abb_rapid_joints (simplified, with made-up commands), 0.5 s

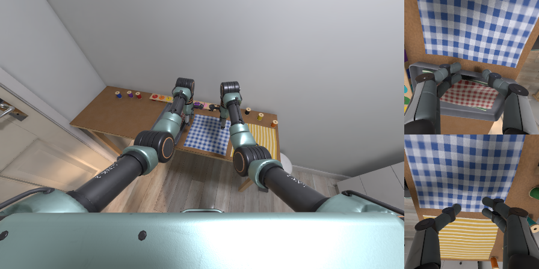R joints 41 -14 61 -11 -102 14, 612 -118 83, 0 0 -100, 99 -13 0, 38, tips 0 -28 145, 12 27 147, -12 27 147. L joints 51 -17 42 -11 -94 4, 637 75 81, 0 0 -100, -99 14 0, 38, tips 0 28 145, 12 -27 147, -12 -27 147. Torso joints 726. Base. Head 0 56. Camera 125 2 696, 56 0 -83, 0 -100 0
T_ROB_R: MoveAbsJ [40.9,-13.7,60.9,-10.7,-102.0,14.4], v10, fine, tool0;
T_ROB_R: g_MoveTo 38.0;
T_ROB_R: Set_thumb [0.0,-28.1,145.5];
T_ROB_R: Set_index [11.5,27.0,146.5];
T_ROB_R: Set_middle [-11.5,27.0,146.6];
T_ROB_L: MoveAbsJ [50.8,-16.6,42.0,-10.6,-94.0,4.1], v10, fine, tool0;
T_ROB_L: g_MoveTo 37.9;
T_ROB_L: Set_thumb [0.0,28.2,145.4];
T_ROB_L: Set_index [11.5,-26.8,146.7];
T_ROB_L: Set_middle [-11.5,-26.7,146.8];
Set_torso [726.4];
Set_base [0.0,0.0,0.0];
Set_head [-0.1,56.1];

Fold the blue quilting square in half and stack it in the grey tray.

T_ROB_R: MoveAbsJ [41.0,-13.6,60.5,-10.6,-101.8,14.4], v100, fine, tool0;
T_ROB_R: g_MoveTo 38.1;
T_ROB_R: Set_thumb [0.0,-28.2,145.4];
T_ROB_R: Set_index [11.5,27.1,146.5];
T_ROB_R: Set_middle [-11.5,27.1,146.6];
T_ROB_L: MoveAbsJ [51.0,-16.6,41.5,-10.6,-93.7,4.2], v80, fine, tool0;
T_ROB_L: g_MoveTo 38.2;
T_ROB_L: Set_thumb [0.0,28.3,145.4];
T_ROB_L: Set_index [11.5,-26.4,146.6];
T_ROB_L: Set_middle [-11.5,-27.0,146.9];
Set_base [-18.0,38.5,-5.9];
